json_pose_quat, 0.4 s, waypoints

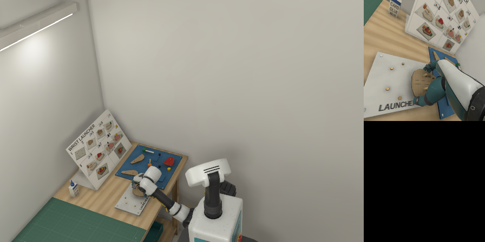R 517 -302 36, 1 -1 -100, 90 -44 1, 82, tips 16 0 124, 23 96 125, 6 97 125, -10 42 57, -22 42 51. Base. Camera -162 789 1450, 30 -75 -59, -93 -37 1
{"arm": {"position": [0.517, -0.302, 0.036], "rotation": [0.006, 0.848, 0.531, 0.003], "gripper": 0.082, "thumb": [0.016, 0.000, 0.124], "index": [0.023, 0.096, 0.125], "middle": [0.006, 0.097, 0.125], "ring": [-0.010, 0.042, 0.057], "little": [-0.022, 0.042, 0.051]}, "base": [0.000, 0.000, 0.000]}

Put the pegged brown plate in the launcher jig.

{"arm": {"position": [0.531, -0.249, 0.029], "rotation": [0.010, 0.845, 0.535, 0.002], "gripper": 0.068, "thumb": [0.016, 0.015, 0.125], "index": [0.023, 0.090, 0.127], "middle": [0.007, 0.089, 0.125], "little": [-0.021, 0.041, 0.052]}, "base": [0.000, 0.000, 0.001]}
